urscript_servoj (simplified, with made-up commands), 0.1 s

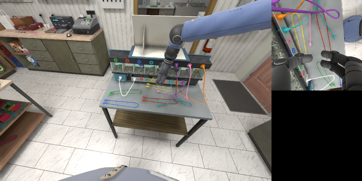R joints 115 30 -123 108 -59 14 5, 753 -109 170, 3 9 -100, -95 31 0, 21, tips 0 -22 158, 15 21 160, -15 22 159. Torso joints 742. Base. Camera 137 6 707, 68 9 -73, 13 -99 0
servoj([2.0082, 0.5152, -2.1411, 1.8823, -1.0341, 0.2415, 0.0835])
rq_move(219)
set_thumb([0.000, -0.022, 0.158])
set_index([0.015, 0.021, 0.160])
set_middle([-0.015, 0.022, 0.159])
set_torso([0.742])
set_base([0.000, 0.000, 0.0000])

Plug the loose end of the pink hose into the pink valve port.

servoj([1.9318, 0.4965, -2.1765, 1.8390, -0.9703, 0.1869, -0.0191])
set_middle([-0.015, 0.021, 0.159])
set_base([0.000, 0.000, 0.0003])
